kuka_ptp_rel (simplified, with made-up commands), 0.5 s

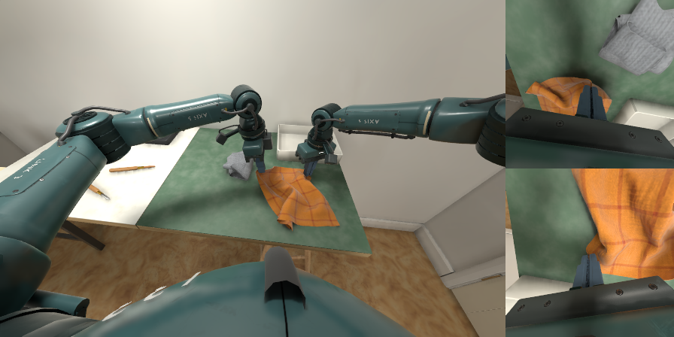R joints 100 21 -119 73 -72 68 20, 551 -129 753, 1 1 -100, -45 89 1, 2. L joints 84 24 -82 90 -91 84 -25, 486 32 816, 1 -21 -98, 100 1 1, 2. Torso joints 245. Base. Camera 110 11 1176, 71 9 -70, 13 -99 0

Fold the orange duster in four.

R: PTP_REL {A1 0.13, A2 -0.37, A3 0.04, A4 0.61, A5 -0.12, A6 -0.12, A7 0.95}
R: GRIP(0.0)
L: GRIP(0.2)
